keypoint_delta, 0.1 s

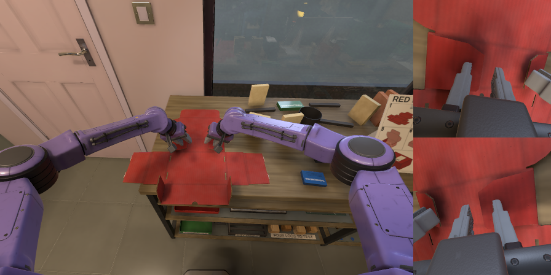R 19 574 512, -37 87 32, 92 40 -2, 30. L -95 574 514, 38 87 30, 92 -39 -2, 30. Base. Head 0 47. Camera 1394, 0 73 68, 100 0 0

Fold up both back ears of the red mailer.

R498447498523515499527504498 L501447497478515500474504500 B500500500
